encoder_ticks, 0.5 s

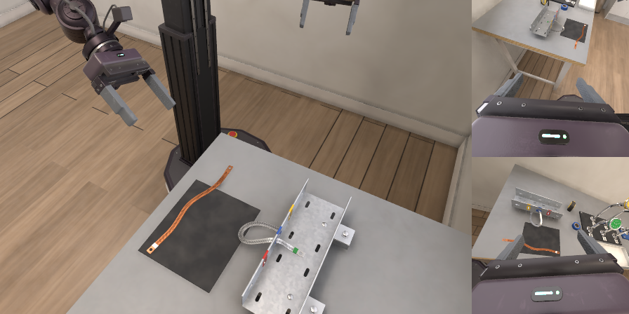R joints 11 114 -111 126 66 -3 -132, 249 -480 265, 84 -8 -54, 18 -89 41, 110. L joints 1 62 -40 129 -32 -13 -137, 341 49 230, 28 -73 -62, -92 -38 3, 110. Torso joints 898. Camera 673 -780 698, -40 52 -75, 80 60 0
2171,3340,789,3480,2793,2014,542,110,2060,2753,1593,3519,1688,1903,492,110,898

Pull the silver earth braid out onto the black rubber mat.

2181,3332,835,3472,2730,1984,557,94,2062,2751,1592,3517,1686,1902,493,110,898
